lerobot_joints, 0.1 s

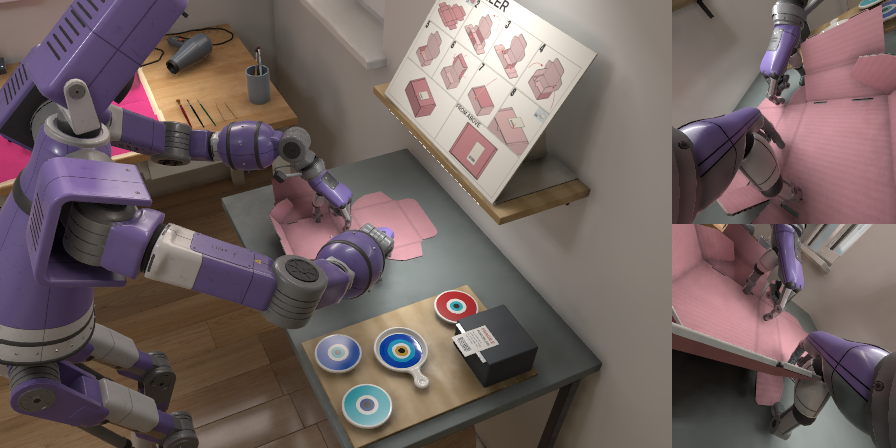R joints 88 34 -90 69 94 -25 -38, 612 -102 806, 20 3 -98, 51 85 13, 37, tips 14 10 111, 15 81 112, 6 44 74, -10 40 66. L joints 65 22 -44 76 54 -60 -22, 575 58 817, 1 0 -100, -62 79 -1, 42, tips 14 -4 124, 15 -79 125, 6 -43 74, -10 -40 65. Torso joints 451. Base. Camera 45 -1029 1891, 33 67 -66, 90 -44 0
{"right_j1.pos": 87.9, "right_j2.pos": 34.1, "right_j3.pos": -90.2, "right_j4.pos": 68.6, "right_j5.pos": 93.7, "right_j6.pos": -25.4, "right_j7.pos": -38.0, "right_grip.pos": 39, "right_thumb_x.pos": 14.2, "right_thumb_y.pos": 10.3, "right_thumb_z.pos": 111.4, "right_index_x.pos": 15.2, "right_index_y.pos": 81.5, "right_index_z.pos": 112.0, "right_middle_x.pos": 6.2, "right_middle_y.pos": 43.6, "right_middle_z.pos": 74.2, "right_ring_x.pos": -10.0, "right_ring_y.pos": 40.4, "right_ring_z.pos": 66.1, "left_j1.pos": 64.7, "left_j2.pos": 21.8, "left_j3.pos": -44.3, "left_j4.pos": 75.8, "left_j5.pos": 54.4, "left_j6.pos": -60.2, "left_j7.pos": -22.3, "left_grip.pos": 44, "left_thumb_x.pos": 13.7, "left_thumb_y.pos": -3.9, "left_thumb_z.pos": 124.4, "left_index_x.pos": 14.6, "left_index_y.pos": -78.5, "left_index_z.pos": 124.8, "left_middle_x.pos": 6.4, "left_middle_y.pos": -43.5, "left_middle_z.pos": 73.5, "left_ring_x.pos": -9.8, "left_ring_y.pos": -40.4, "left_ring_z.pos": 64.7, "t1.pos": 450.5, "forward.pos": 0.0, "left.pos": 0.0, "turn_left.pos": 0.0}

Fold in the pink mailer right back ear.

{"right_j1.pos": 88.5, "right_j2.pos": 33.9, "right_j3.pos": -90.2, "right_j4.pos": 69.5, "right_j5.pos": 92.9, "right_j6.pos": -24.9, "right_j7.pos": -36.4, "right_grip.pos": 23, "right_thumb_x.pos": 16.2, "right_thumb_y.pos": 16.1, "right_thumb_z.pos": 110.3, "right_index_x.pos": 15.2, "right_index_y.pos": 81.5, "right_index_z.pos": 112.0, "right_middle_x.pos": 6.2, "right_middle_y.pos": 43.6, "right_middle_z.pos": 74.3, "right_ring_x.pos": -10.0, "right_ring_y.pos": 40.4, "right_ring_z.pos": 66.2, "left_j1.pos": 63.9, "left_j2.pos": 21.5, "left_j3.pos": -44.5, "left_j4.pos": 74.3, "left_j5.pos": 54.8, "left_j6.pos": -59.0, "left_j7.pos": -23.7, "left_grip.pos": 45, "left_thumb_x.pos": 15.2, "left_thumb_y.pos": -6.4, "left_thumb_z.pos": 124.9, "left_index_x.pos": 15.5, "left_index_y.pos": -87.0, "left_index_z.pos": 125.9, "left_middle_x.pos": 6.4, "left_middle_y.pos": -43.5, "left_middle_z.pos": 73.7, "left_ring_x.pos": -9.7, "left_ring_y.pos": -40.4, "left_ring_z.pos": 64.8, "t1.pos": 449.7, "forward.pos": 0.0, "left.pos": 0.0, "turn_left.pos": 0.0}
